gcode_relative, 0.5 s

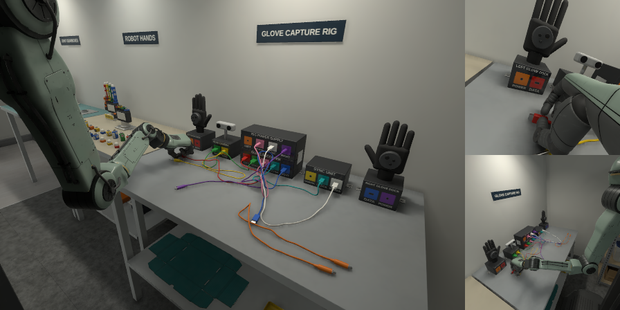R 636 234 11, 38 19 -90, 89 -35 31, 0, tips 22 43 129, 25 67 128, 8 52 89, -13 48 80. Base. Camera -71 -559 467, 74 53 -40, 59 -81 1

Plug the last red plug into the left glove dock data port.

M100 (index) -1.0 1.2 1.2
